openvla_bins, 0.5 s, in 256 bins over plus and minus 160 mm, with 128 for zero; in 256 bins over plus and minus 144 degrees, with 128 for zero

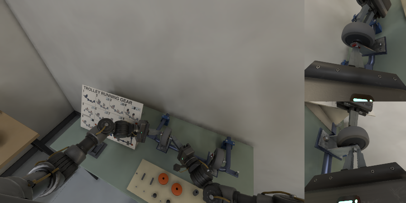R 115 202 744, -48 -61 63, 4 -74 -68, 12. L 34 172 773, 92 15 37, -26 94 24, 0. Base. Camera 816, 0 -69 -73

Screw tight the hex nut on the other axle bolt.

127 128 129 91 114 140 0 128 128 128 128 128 128 0 128 128 128
